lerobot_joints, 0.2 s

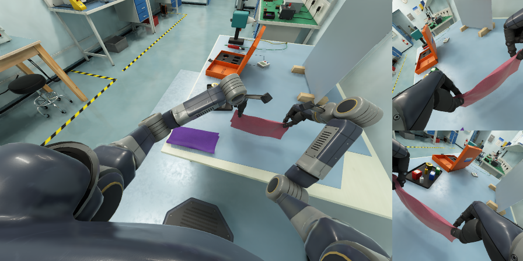R joints 10 41 9 91 17 -100 -15, 563 -261 154, -2 17 -99, 99 12 0, 0, tips 16 35 125, 18 50 125, 6 45 64, -10 43 56, -22 41 51. L joints 4 60 -56 81 30 -82 50, 566 -62 156, -2 -17 -98, -99 17 -1, 0, tips 15 -37 125, 17 -51 125, 6 -45 63, -10 -43 56, -22 -42 51. Torso joints 522. Base. Camera 102 20 614, 55 16 -82, 28 -96 0
{"right_j1.pos": 10.4, "right_j2.pos": 40.8, "right_j3.pos": 9.3, "right_j4.pos": 90.9, "right_j5.pos": 17.2, "right_j6.pos": -99.7, "right_j7.pos": -15.1, "right_grip.pos": 0, "right_thumb_x.pos": 15.8, "right_thumb_y.pos": 35.3, "right_thumb_z.pos": 125.2, "right_index_x.pos": 17.5, "right_index_y.pos": 49.6, "right_index_z.pos": 125.1, "right_middle_x.pos": 6.1, "right_middle_y.pos": 44.7, "right_middle_z.pos": 63.6, "right_ring_x.pos": -10.3, "right_ring_y.pos": 42.7, "right_ring_z.pos": 56.5, "right_little_x.pos": -21.5, "right_little_y.pos": 41.3, "right_little_z.pos": 51.4, "left_j1.pos": 4.4, "left_j2.pos": 60.3, "left_j3.pos": -55.9, "left_j4.pos": 80.8, "left_j5.pos": 29.8, "left_j6.pos": -81.6, "left_j7.pos": 49.5, "left_grip.pos": 0, "left_thumb_x.pos": 15.2, "left_thumb_y.pos": -36.9, "left_thumb_z.pos": 125.1, "left_index_x.pos": 16.7, "left_index_y.pos": -50.6, "left_index_z.pos": 125.4, "left_middle_x.pos": 6.4, "left_middle_y.pos": -45.3, "left_middle_z.pos": 62.6, "left_ring_x.pos": -9.7, "left_ring_y.pos": -43.0, "left_ring_z.pos": 55.7, "left_little_x.pos": -21.9, "left_little_y.pos": -41.9, "left_little_z.pos": 51.0, "t1.pos": 521.5, "forward.pos": 0.0, "left.pos": 0.0, "turn_left.pos": 0.0}

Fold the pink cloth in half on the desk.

{"right_j1.pos": 8.0, "right_j2.pos": 36.1, "right_j3.pos": 8.8, "right_j4.pos": 93.1, "right_j5.pos": 17.1, "right_j6.pos": -96.6, "right_j7.pos": -14.0, "right_grip.pos": 0, "right_thumb_x.pos": 15.7, "right_thumb_y.pos": 47.6, "right_thumb_z.pos": 121.5, "right_index_x.pos": 19.1, "right_index_y.pos": 39.5, "right_index_z.pos": 120.7, "right_middle_x.pos": 6.1, "right_middle_y.pos": 44.8, "right_middle_z.pos": 63.6, "right_ring_x.pos": -10.5, "right_ring_y.pos": 42.5, "right_ring_z.pos": 56.5, "right_little_x.pos": -21.1, "right_little_y.pos": 41.3, "right_little_z.pos": 51.3, "left_j1.pos": 8.7, "left_j2.pos": 55.8, "left_j3.pos": -58.0, "left_j4.pos": 84.8, "left_j5.pos": 27.7, "left_j6.pos": -80.6, "left_j7.pos": 49.5, "left_grip.pos": 0, "left_thumb_x.pos": 16.5, "left_thumb_y.pos": -57.1, "left_thumb_z.pos": 117.7, "left_index_x.pos": 19.8, "left_index_y.pos": -34.8, "left_index_z.pos": 118.1, "left_middle_x.pos": 6.4, "left_middle_y.pos": -45.0, "left_middle_z.pos": 63.2, "left_ring_x.pos": -9.8, "left_ring_y.pos": -42.6, "left_ring_z.pos": 55.8, "left_little_x.pos": -21.5, "left_little_y.pos": -41.7, "left_little_z.pos": 51.2, "t1.pos": 522.0, "forward.pos": 0.2, "left.pos": -0.1, "turn_left.pos": 0.0}
